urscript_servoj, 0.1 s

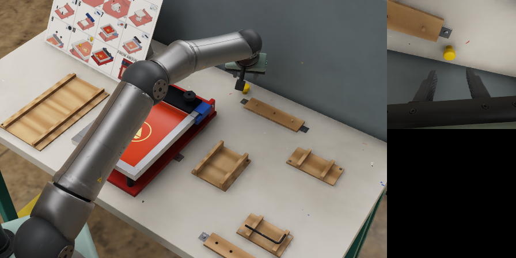R joints -35 58 -15 53 37 48 131, 705 429 92, 26 43 -86, -85 52 0, 48. Torso joints 498. Base. Camera 79 -660 1121, 27 65 -71, 92 -39 0
servoj([-0.6130, 1.0120, -0.2592, 0.9216, 0.6495, 0.8333, 2.2915])
rq_move(143)
set_torso([0.498])
set_base([0.000, 0.000, 0.0000])

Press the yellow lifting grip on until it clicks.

servoj([-0.5626, 1.0529, -0.1748, 0.9395, 0.7082, 0.7403, 2.1546])
rq_move(136)
